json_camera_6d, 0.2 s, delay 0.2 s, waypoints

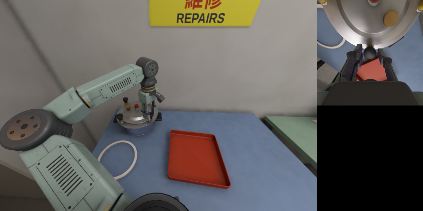R -47 44 567, 0 79 61, 61 -48 62, 41. Base. Camera 561, 0 -79 -61
{"arm": {"position": [-0.047, 0.044, 0.567], "rotation": [-0.789, -0.379, 0.483, 0.615, -0.483, 0.624], "gripper": 0.041}, "base": [0.000, 0.000, 0.000]}

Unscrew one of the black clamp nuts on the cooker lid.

{"arm": {"position": [-0.046, 0.044, 0.567], "rotation": [0.022, -0.611, 0.792, 1.000, 0.016, -0.015], "gripper": 0.041}, "base": [-0.001, 0.000, 0.000]}
